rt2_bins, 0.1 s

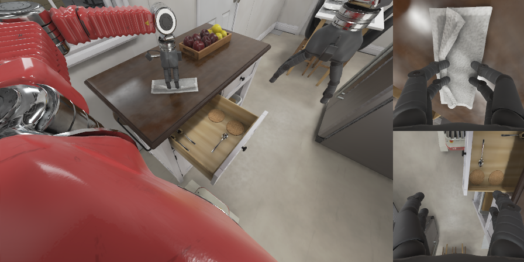R 544 1 1061, 0 0 -100, 0 100 0, 126, tips 18 -74 147, 18 74 147, -18 74 147, -18 -74 147. L 437 450 924, -3 -3 -100, 73 68 -4, 39, tips 18 30 146, 18 -25 146, -18 -25 146, -18 30 146. Camera 91 43 1321, 42 33 -84, 62 -79 0

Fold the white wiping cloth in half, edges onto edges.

0 128 128 128 128 128 128 0 128 128 128 128 128 128 128 128 128 128 128 128 127 126 128 128 128 128 148 128 132 128 128 125 128 128 125 128 128 132 128
